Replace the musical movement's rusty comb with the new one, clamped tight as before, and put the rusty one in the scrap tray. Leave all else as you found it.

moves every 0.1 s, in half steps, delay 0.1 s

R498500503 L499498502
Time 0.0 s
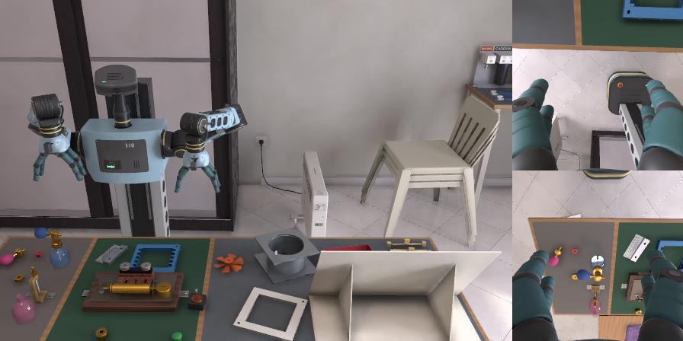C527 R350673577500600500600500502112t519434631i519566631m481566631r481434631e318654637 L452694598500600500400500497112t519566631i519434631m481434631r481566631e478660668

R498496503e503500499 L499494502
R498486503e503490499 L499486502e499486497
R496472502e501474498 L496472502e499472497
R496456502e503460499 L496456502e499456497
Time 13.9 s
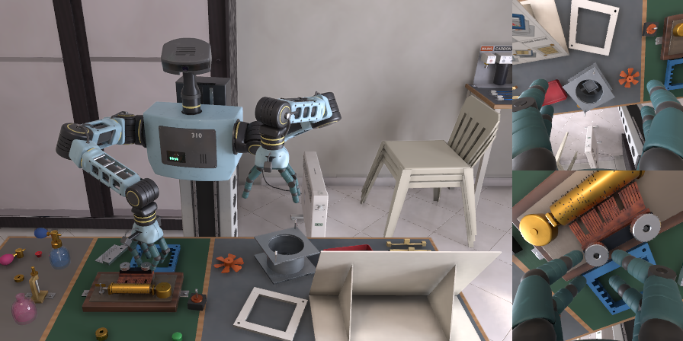C527 R426717528500600500425500566033t518475631i519524631m481523631r481477631e368644574 L512657522500600500401500516112t519566631i519434631m481434631r481566631e550622585

R509500482500634500500
R504500481498636499500
R500498481498636499500e525488497
R496498484500636500500
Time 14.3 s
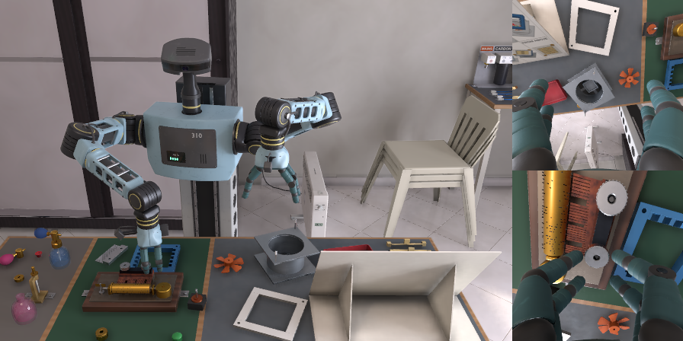C527 R428718524500600500496500600033t518475631i519524631m481524631r481476631e372642574 L512657522500600500401500516112t519566631i519434631m481434631r481566631e550622585

R491498483500634500500
R487498483500634500500
R483500485500634500500
R480500490500636500500
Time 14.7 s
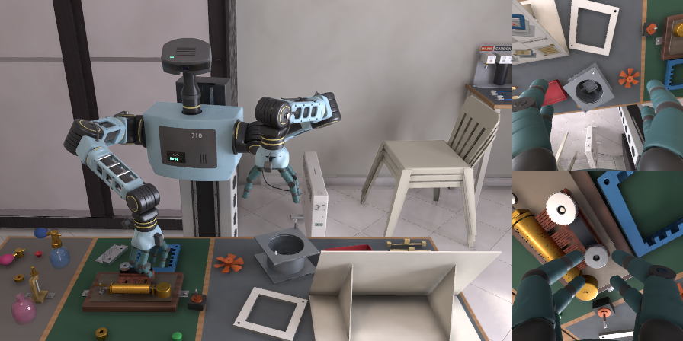C527 R426718521500600500569500572033t518475631i519524631m481524631r481476631e375640574 L512657522500600500401500516112t519566631i519434631m481434631r481566631e550622585

R478498494500636500500
R478498498500634500500
R477498503500634500500
R478498505500626500500e502476508
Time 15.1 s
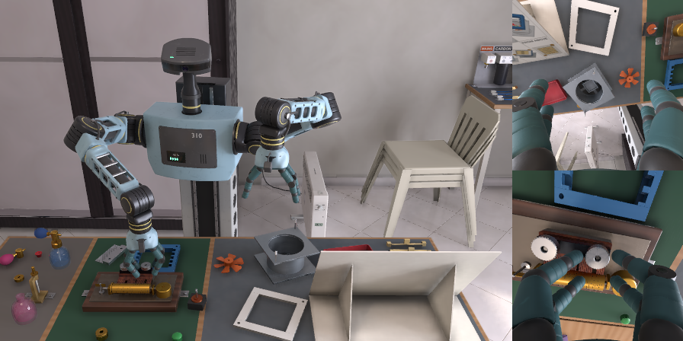C527 R423718520500600501600500490033t518475631i519524631m481524631r481476631e375638575 L512657522500600500401500516112t519566631i519434631m481434631r481566631e550622585

R485498505500590500500
R491498504500548500500
hold
hold
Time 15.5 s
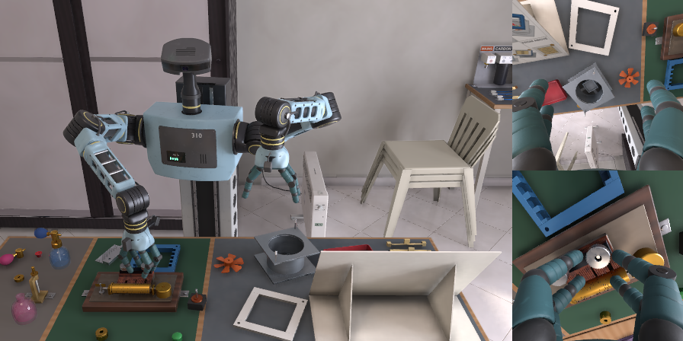C527 R421717520500600500588500452033t518475631i519524631m481524631r481476631e375635575 L512657522500600500401500516112t519566631i519434631m481434631r481566631e550622585

R498500503
Rt500505500i500495500m500495500r500505500
hold
Rt500505500i500495500m500495500
Rt500501500i500499500m500499500r500501500
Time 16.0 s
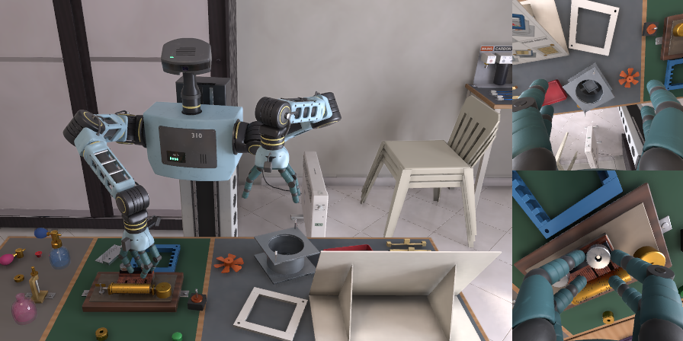C527 R421718520500600500588500452025t518480631i519521631m481519631r481480631e375635575 L512657522500600500401500516112t519566631i519434631m481434631r481566631e550622585

Rt500505498i500492497m500493497r500506498
Rt500511496i500483494m500484494r500515495
Rt500516493i500475489m500477489r500522490
Rt500514494i500476490m500483492r500518492
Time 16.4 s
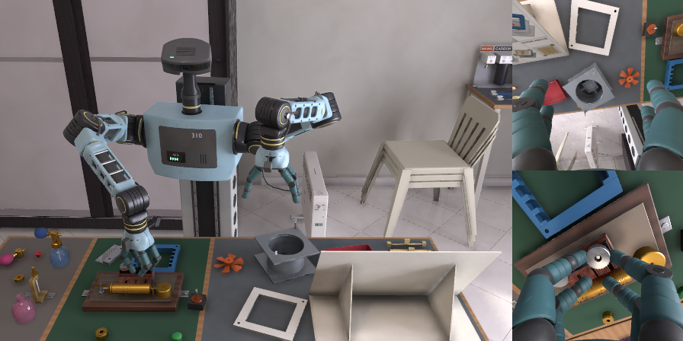C527 R421718520500600501588500452021t518482630i519520631m481505626r481493626e375635575 L512657522500600500401500516112t519566631i519434631m481434631r481566631e550622585

R499498502500492500500t500516494i500475489m500489495r500512494
R506496501500452500500r500510495
R513496498500408500500r500510496
R519498500500374500500t500515495
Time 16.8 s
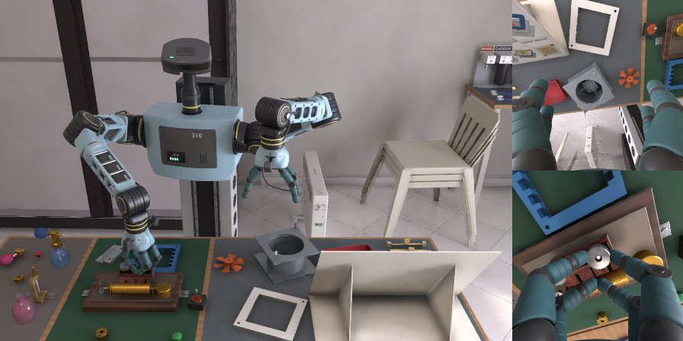C527 R422718519499600501599501483021t518482630i519520631m481505626r481493626e375636575 L512657522500600500401500516112t519566631i519434631m481434631r481566631e550622585

R521498503498362499500
R521498508498358499500t500514495i500477491m500492497r500508496
R520498514500358500500t500513495i500479492m500494497r500506497
R517498518500358500500t500511496i500482493m500496498r500504498
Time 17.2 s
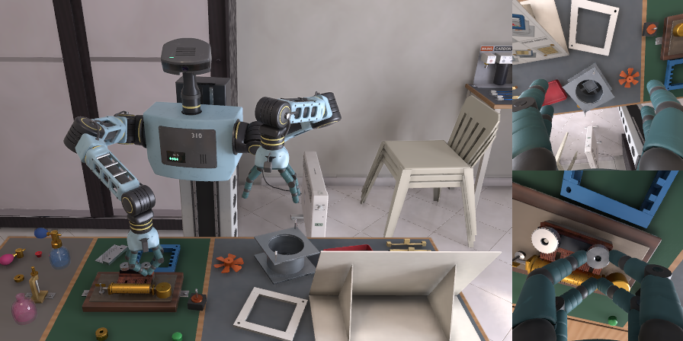C527 R425718520500600500585500553021t518482631i519519631m481505627r481493627e375640574 L512657522500600500401500516112t519566631i519434631m481434631r481566631e550622585

R515498521500358500500t500510497i500484494m500498499r500502499
R509498524500358500500t500510497i500485495m500499500
R505498526500358500500r500502499
R501498526500358500500i500486495e482506503
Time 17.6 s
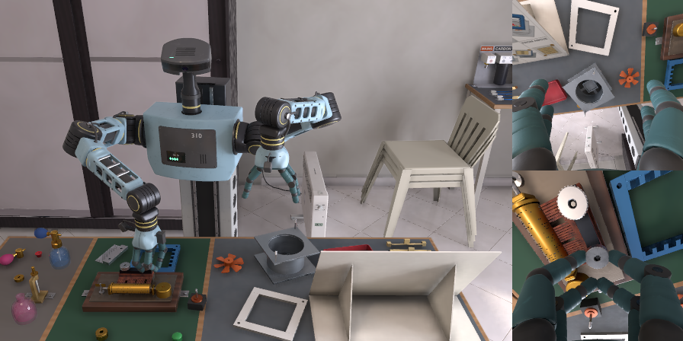C527 R427718523499600500516500599021t518481631i519519631m481506627r481493627e373642574 L512657522500600500401500516112t519566631i519434631m481434631r481566631e550622585

R496498526500358500500t500510497r500501500e479506504
R492498525500358500500i500487496m500499500e479506504
R486498524500358500500t500509497i500488496r500500501
R483498520500358500500m500501500
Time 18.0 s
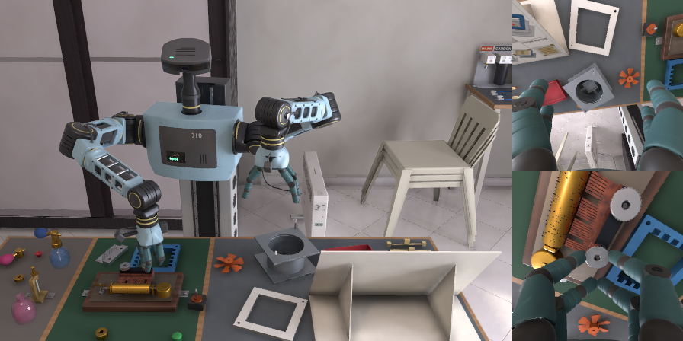C527 R427718527500600499437501577022t519481631i519519631m481506628r481492628e369643574 L512657522500600500401500516112t519566631i519434631m481434631r481566631e550622585

R478498517500358500500t500508498i500489497r500499500
R477498512500358500500i500490497m500502500
R476498509500358500500t500507498i500490497r500498500
R476498502500358500500i500491497m500502501
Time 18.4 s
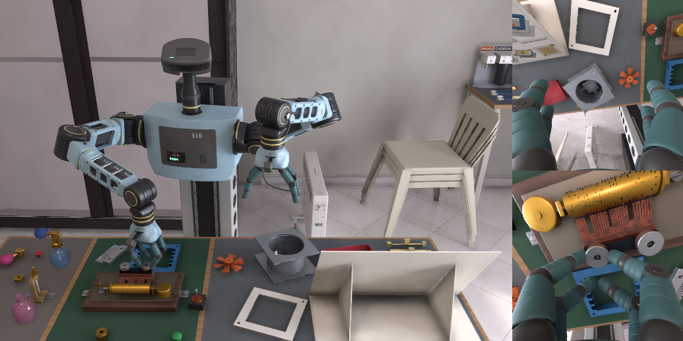C527 R423717528501600500400501504022t519481631i519519631m481508628r481491628e364646575 L512657522500600500401500516112t519566631i519434631m481434631r481566631e550622585

R477498500500366500500e487510502
R482498499500404500500t500508498i500488496m500499500r500501500
Rt500508497m500498499
hold
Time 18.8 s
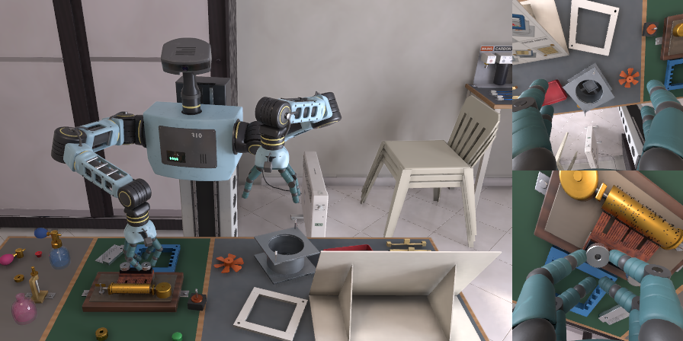C527 R421717528501600500417501445022t519481631i519520631m481508628r481491628e362647576 L512657522500600500401500516112t519566631i519434631m481434631r481566631e550622585

Rm500499500
Rt499507498i501489496m500501500
Rt499506498i501491497m500501500
Rt500502499i500497499m500500499
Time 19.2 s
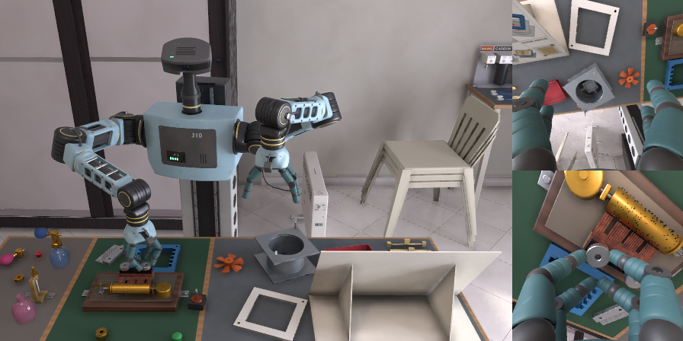C527 R421717528501600500417501444022t519481631i519520631m481508628r481491628e362647576 L512657522500600500401500516112t519566631i519434631m481434631r481566631e550622585

R499498506500508500500t500499500i500501500m500501500r500499500
R500498507500526500500t500497500i500503500m500503500r500496500
R505498508500550500500t500495500i500505500m500505501r500494501
R510500506500582500500t500494500i500505500m500511502r500489502
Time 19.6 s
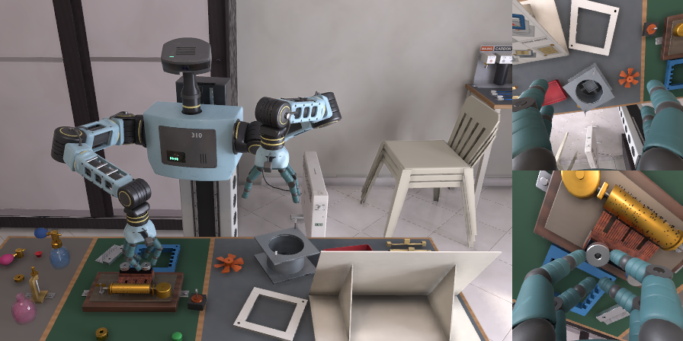C527 R421717529501600500409501459030t519477631i519524631m481511628r481487628e362647576 L512657522500600500401500516112t519566631i519434631m481434631r481566631e550622585

R516500505500610500500t500498500i500502500m500512503r500489502
R520500502500626500500m500510503r500491502
R522498499500634500500m500507502
R519498495500634500500r500497501e529486494
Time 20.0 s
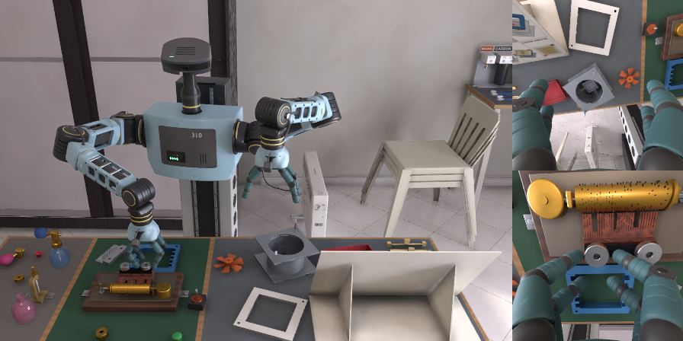C527 R424717529500600500402500522033t519476631i519525631m481522631r481478630e365646575 L512657522500600500401500516112t519566631i519434631m481434631r481566631e550622585

R517498491500636500500e529488494
R514498488500636500500r500498500e531486495
R513500487500636500500i500499500m500501500r500499500
R509500485500634500500
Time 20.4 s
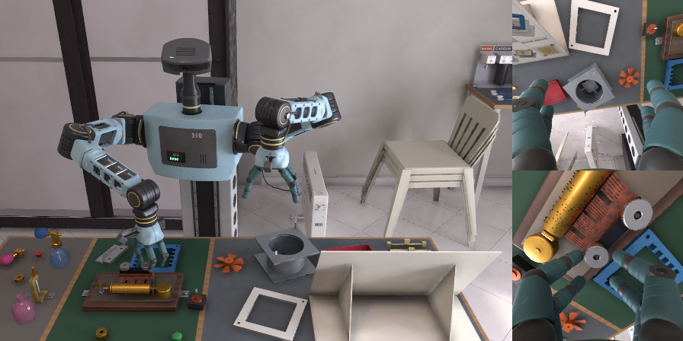C527 R427717526500600500457500590032t519476631i519525631m481524631r481476631e370643574 L512657522500600500401500516112t519566631i519434631m481434631r481566631e549622585

R504500481500634500500
R500498481500634500500
R495498481500636500500
R491498483500636500500
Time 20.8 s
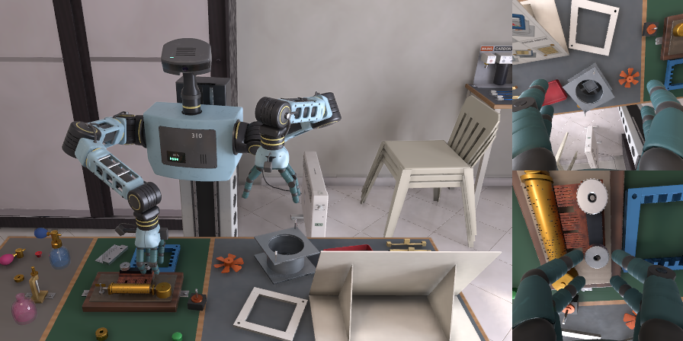C527 R428717523500600500525500597032t519476631i519524631m481524631r481476631e373642573 L512657522500600500401500516112t519566631i519434631m481434631r481566631e549622585

R487498483498636499500
R484498488500634500500e511486502
R481498489500634500500e512482503
R478500494500634500500e507482504
